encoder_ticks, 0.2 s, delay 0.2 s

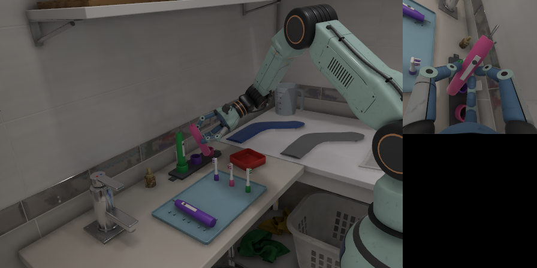R joints 26 44 90 78 69 -60, 598 -52 132, 45 77 -45, 89 -41 20, 23, tips 0 -26 146, 12 12 143, -12 12 143. Torso joints 292. Base. Camera -75 696 573, 61 -69 -39, -76 -65 -6
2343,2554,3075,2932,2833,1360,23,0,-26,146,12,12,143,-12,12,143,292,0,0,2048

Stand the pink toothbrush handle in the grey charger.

2409,2656,3073,3223,2942,1340,9,0,-14,141,8,5,139,-8,5,139,292,0,0,2048
